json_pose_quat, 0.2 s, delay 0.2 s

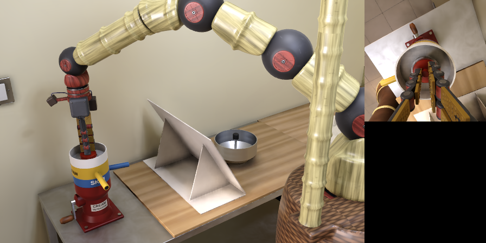R 593 539 1041, -1 -1 -100, 96 -29 0, 12. Camera -569 737 1656, 82 -37 -43, -43 -90 -3
{"arm": {"position": [0.593, 0.539, 1.041], "rotation": [0.000, 0.802, 0.597, -0.004], "gripper": 0.012}}

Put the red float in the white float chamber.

{"arm": {"position": [0.593, 0.538, 1.038], "gripper": 0.023}}
